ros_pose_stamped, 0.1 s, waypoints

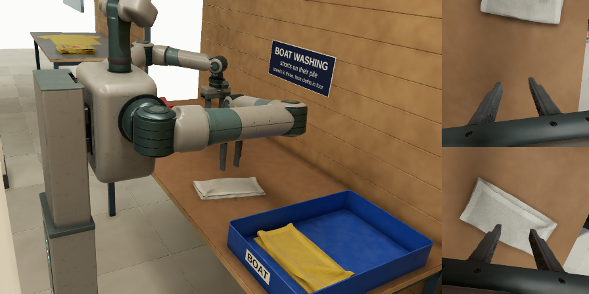R 518 112 919, 0 0 -100, -99 -15 0, 60. L 572 365 1009, 0 -1 -100, -100 -10 0, 56. Base. Camera -241 -1088 1611, 47 79 -40, 87 -48 8
right_pose: {position: {x: 0.5178, y: 0.1124, z: 0.9188}, orientation: {x: 0.760, y: -0.650, z: 0.001, w: 0.002}}
right_gripper: {position: 0.0597}
left_pose: {position: {x: 0.5716, y: 0.3651, z: 1.0086}, orientation: {x: 0.741, y: -0.672, z: 0.003, w: 0.001}}
left_gripper: {position: 0.0563}
base: {forward: 0.0000, left: 0.0000, turn_left: 0.000}

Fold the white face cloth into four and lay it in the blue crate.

right_pose: {position: {x: 0.5279, y: 0.1185, z: 0.9038}, orientation: {x: 0.725, y: -0.688, z: 0.003, w: 0.003}}
right_gripper: {position: 0.0627}
left_pose: {position: {x: 0.5552, y: 0.3903, z: 1.0098}, orientation: {x: 0.733, y: -0.680, z: 0.002, w: 0.002}}
left_gripper: {position: 0.0593}
base: {forward: -0.0001, left: 0.0002, turn_left: 0.000}
